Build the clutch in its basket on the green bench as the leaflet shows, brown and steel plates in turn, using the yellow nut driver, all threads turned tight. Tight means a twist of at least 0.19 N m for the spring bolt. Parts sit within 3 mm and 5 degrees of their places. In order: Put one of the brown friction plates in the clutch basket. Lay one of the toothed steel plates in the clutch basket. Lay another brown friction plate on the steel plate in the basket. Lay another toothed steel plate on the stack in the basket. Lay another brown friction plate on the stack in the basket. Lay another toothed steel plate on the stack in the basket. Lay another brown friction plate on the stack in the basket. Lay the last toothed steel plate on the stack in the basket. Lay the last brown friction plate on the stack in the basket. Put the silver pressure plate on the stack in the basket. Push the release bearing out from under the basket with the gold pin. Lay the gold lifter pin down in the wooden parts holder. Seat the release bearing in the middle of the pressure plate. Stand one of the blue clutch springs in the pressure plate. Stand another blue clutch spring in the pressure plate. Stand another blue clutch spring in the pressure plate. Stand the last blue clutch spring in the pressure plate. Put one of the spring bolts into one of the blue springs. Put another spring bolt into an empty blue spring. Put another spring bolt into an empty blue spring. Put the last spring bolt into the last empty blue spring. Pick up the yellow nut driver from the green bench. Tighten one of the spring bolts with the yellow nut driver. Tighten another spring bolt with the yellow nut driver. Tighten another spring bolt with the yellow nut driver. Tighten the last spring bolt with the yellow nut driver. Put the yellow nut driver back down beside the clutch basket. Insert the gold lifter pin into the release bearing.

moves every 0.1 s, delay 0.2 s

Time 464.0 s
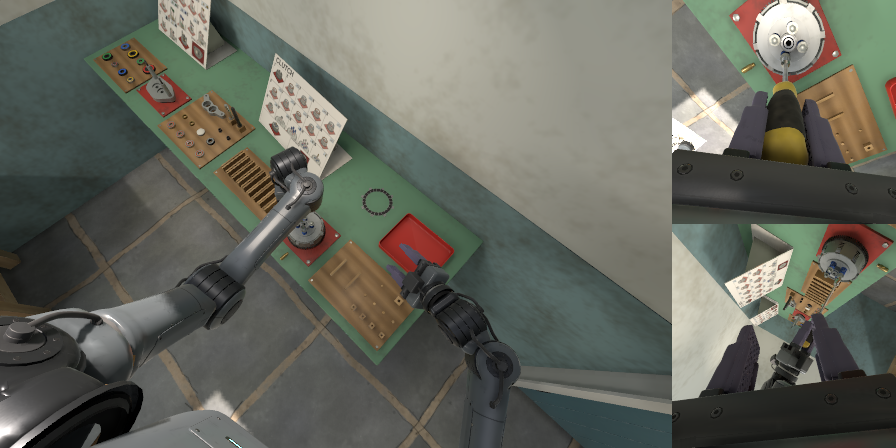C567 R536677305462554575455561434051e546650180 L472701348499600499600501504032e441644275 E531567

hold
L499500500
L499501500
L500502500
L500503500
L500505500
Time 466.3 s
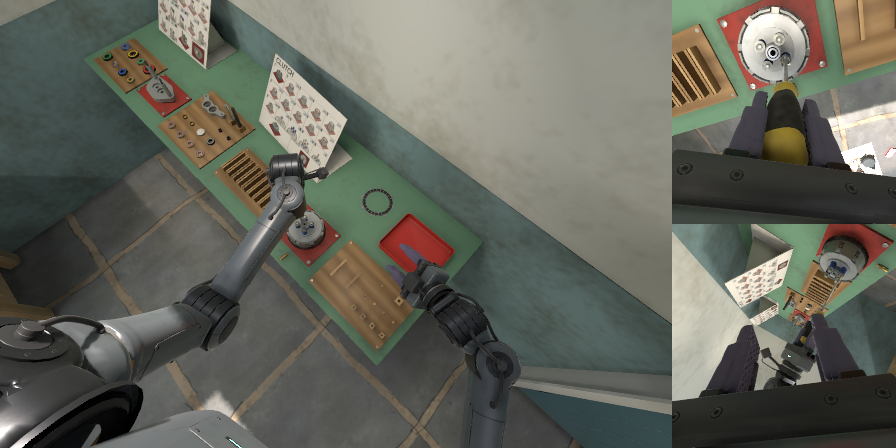C567 R536677305462554575455561434051e546650180 L471703349499600502505502400032e439647265 E531567

L500500501500557500500
L500500501500557501500
L500500501500557501500
L500500501500556501500
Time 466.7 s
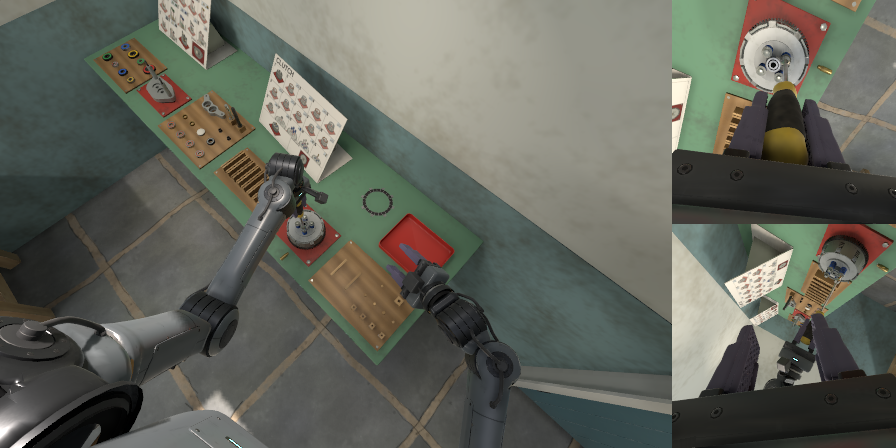C567 R536677305462554575455561434051e546650180 L471703349501600502427502432032e439648263 E531567

L501500501500556501500
L501500500500557501500
L500500500500557500500
L500500500500557500500
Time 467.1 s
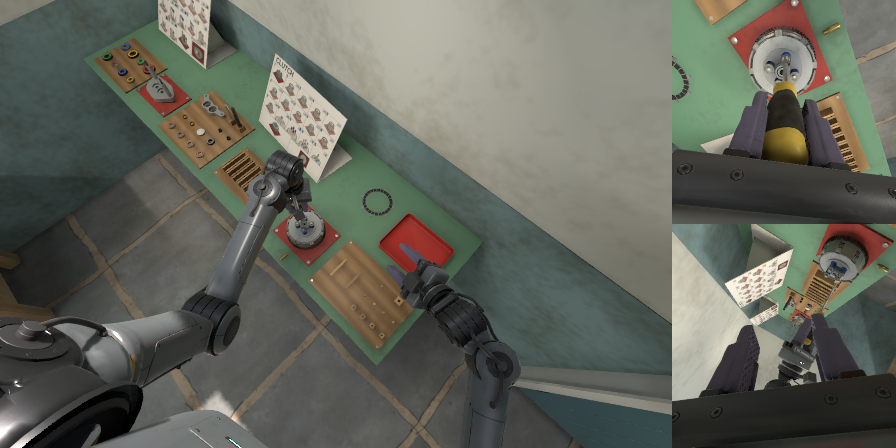C567 R536677305462554575455561434051e546650180 L471703350502600501401502511032e440647265 E531567

L501500499500557501500
L501500499501557501500
L500500499500557500500e503496514
L500500499500556500500
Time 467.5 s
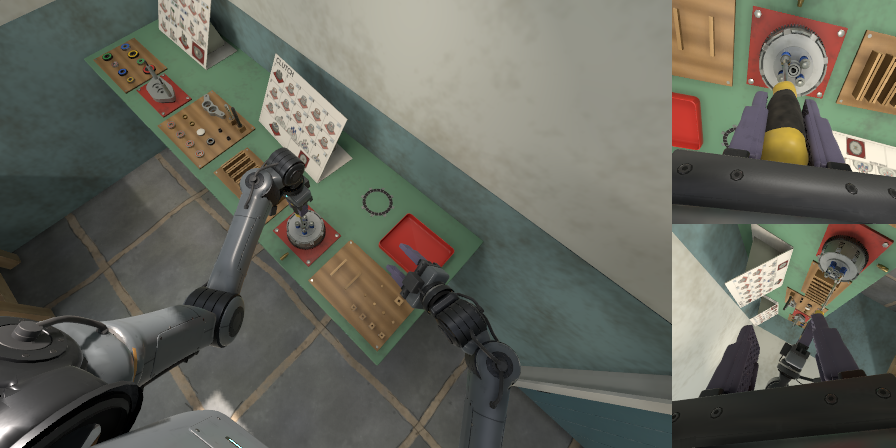C567 R536677305462554575455561434051e546650180 L472703349502600499445502584032e442646268 E531567

L500500499500557501500
L500500498501557501500
L499500499500557500500e499496509
L499500499500557500500e499499503
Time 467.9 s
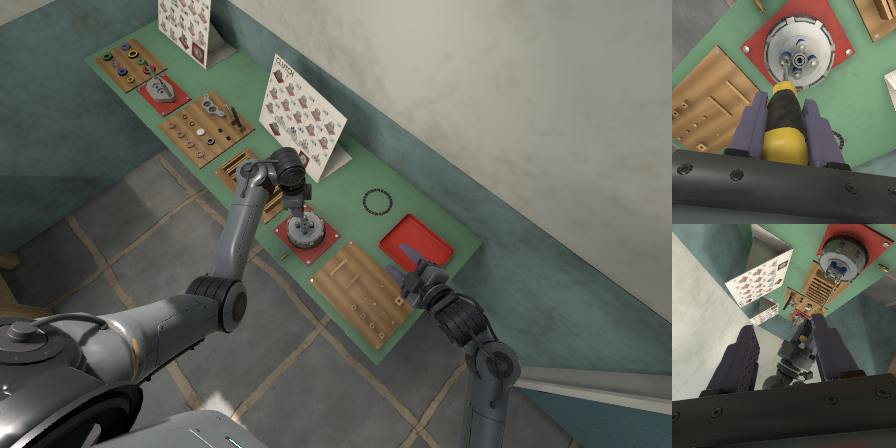C567 R536677305462554575455561434051e546650179 L472703349501600498529502596032e443644274 E531567

L499500499500556500500e498501500
L499500499500556500500e499502499
L499500499500554500500e498502499
L499500499500543500500
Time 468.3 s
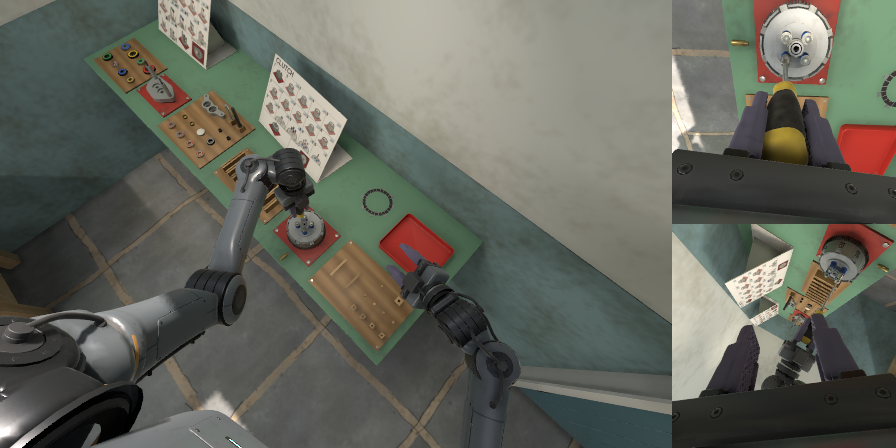C567 R536677305462554575455561434051e546650180 L472703349500600498591501540032e443644275 E531567

L499500500500529500500e498500500
L499500500500515500500
hold
hold
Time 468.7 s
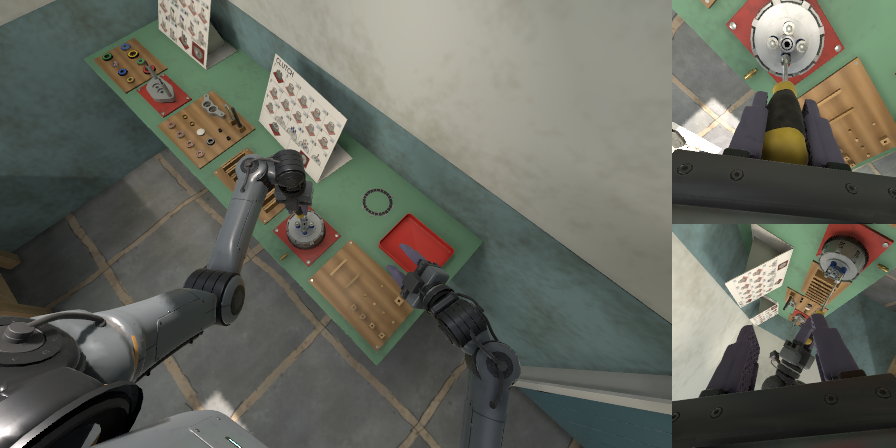C567 R536677305462554575455561434051e546650180 L471703348499600499599501485032e442644274 E531567

hold
L500499500500498501500
L500497500500495501500
L500495501499491500500
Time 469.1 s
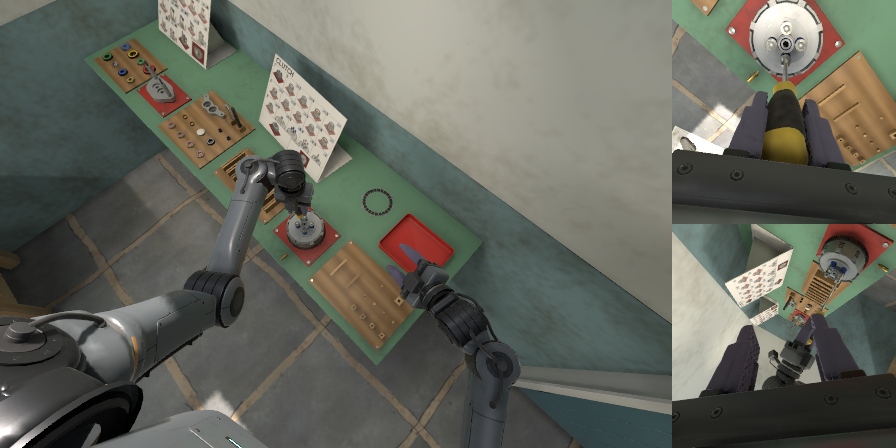C567 R536677305462554575455561434051e546650179 L471703348499600499599501484032e442644274 E531567

L500495501499485500500
L501496500500472501500
L501497500500458501500
L501499500500450500500
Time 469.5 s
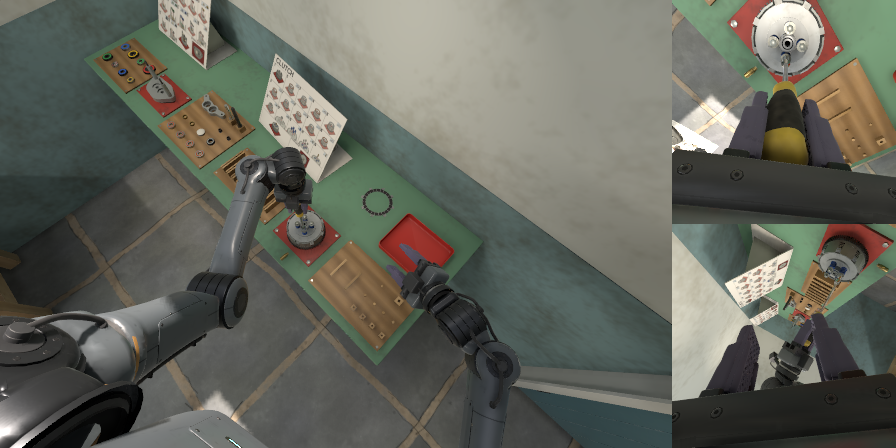C567 R536677305462554575455561434051e546650180 L471702349499600498600501503032e444644273 E531567

L501499501501446500500
L500499501501445500500
L500499501500444500500
L501499501500444500500
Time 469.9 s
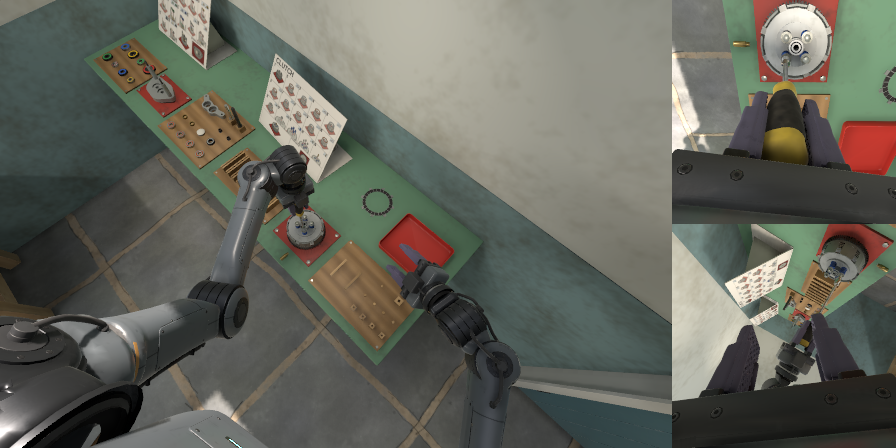C567 R536677305462554575455561434051e546650180 L472701349500600498569502572032e443646268 E531567

L501499501500445500500
L499499501500445500500
L499500501500444500500
L499500501500445500500
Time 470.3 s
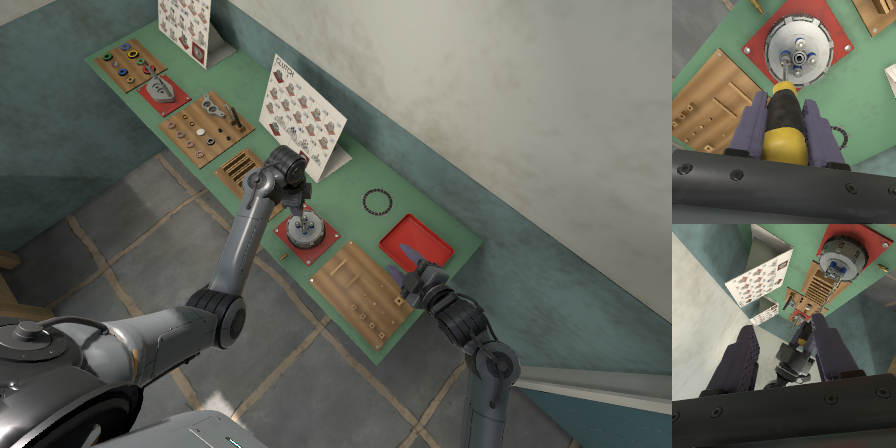C567 R536677305462554575455561434051e546650180 L472701349502600498491502600032e442647265 E531567

L499499501500445500500
L499499501500444500500
L499499500500444500500
L499499500500445500500
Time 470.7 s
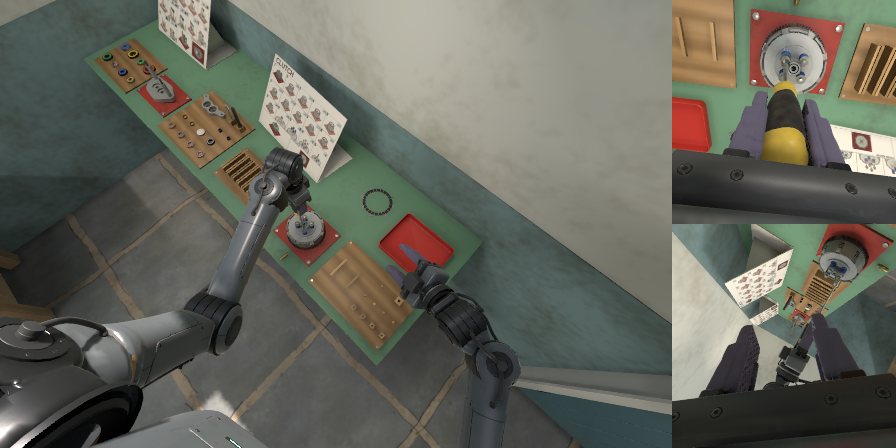C567 R536677305462554575455561434051e546650180 L471701349503600500419502558032e440648264 E531567

L499499500500444500500
L499499500500444500500
L499499500499444500500
L499499499499444500500
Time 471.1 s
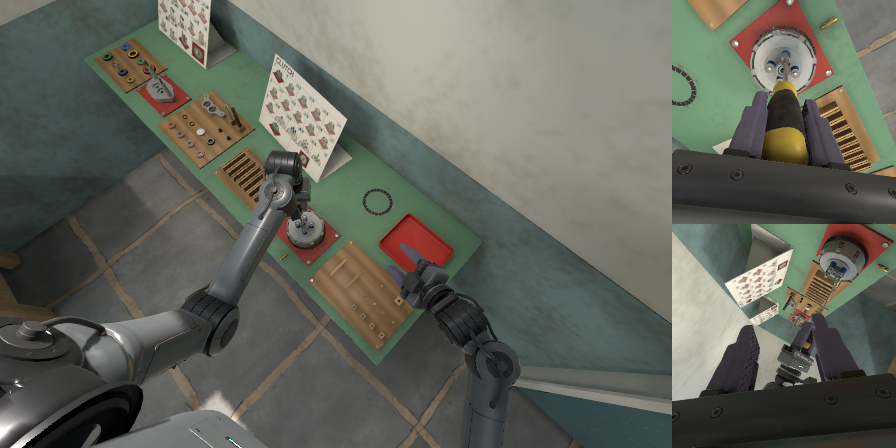C567 R536677305462554575455561434051e546650180 L471701349502600502403502477032e439648265 E531567

L500499499500444500500
L500500499500445501500
L500499500500445500500
L500499500500444500500
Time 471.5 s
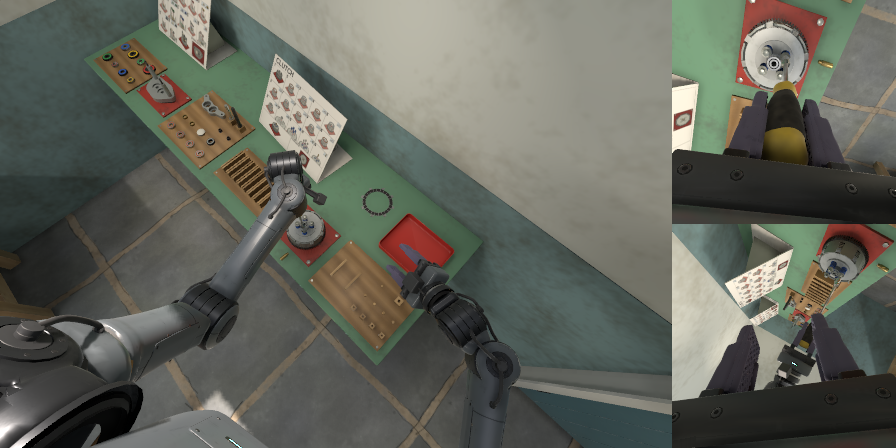C567 R536677305462554575455561434051e546650179 L471701349500600502454502411032e438646269 E531567

L501499498499444500500
L501499499499444500500e502496512
L501499500500444500500e500498506
L500500499500444500500e500499503
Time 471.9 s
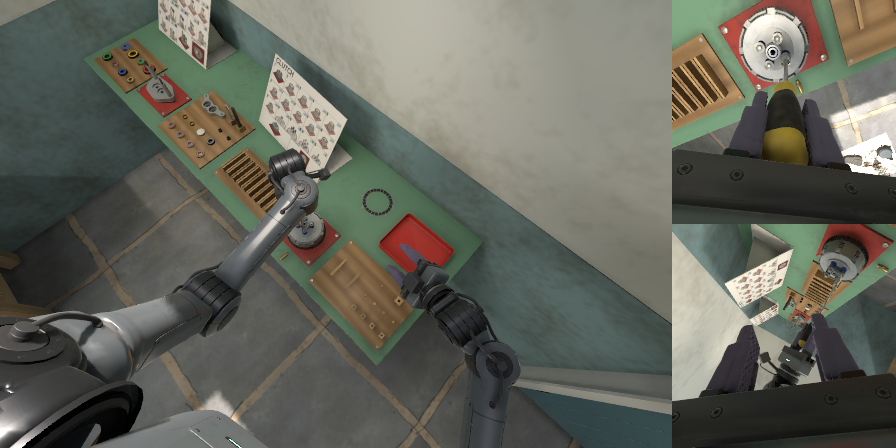C567 R536677305462554575455561434051e546651180 L471700349498600501536501407032e440644274 E531567

L501499500500445500500e500499503
L501500500500450500500e501499502
L501501500500459500500e503499501
L501502500500476500500
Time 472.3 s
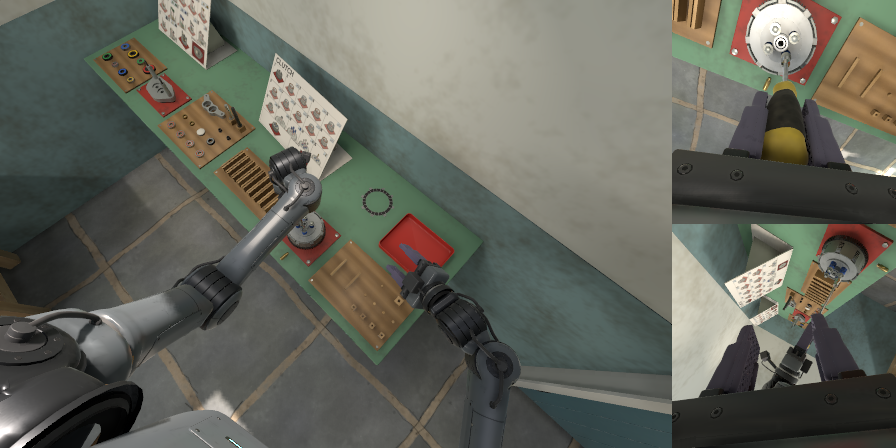C567 R536677305462554575455561434051e546651180 L471700349498600499593501465032e440644276 E531567

L501503500e502501497
L500502500500499500500
hold
hold
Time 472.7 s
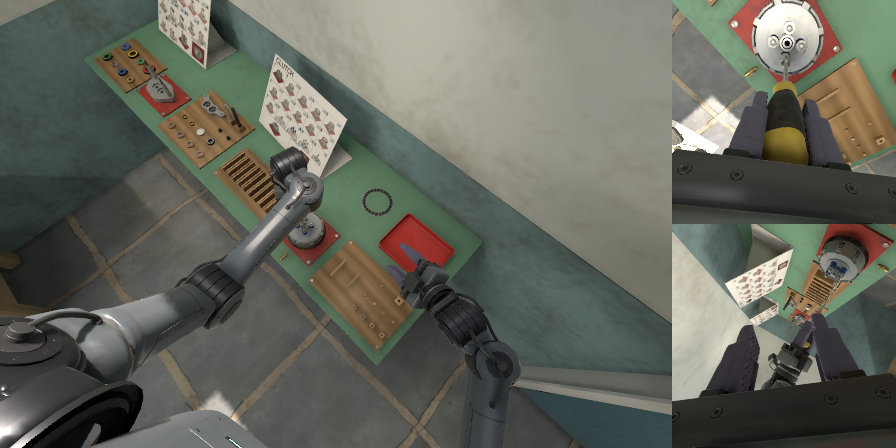C567 R536677305462554575455561434051e546651180 L472701348499600498600501494032e441644275 E531567

L500500500500500500500
hold
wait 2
L500501500
L500502500
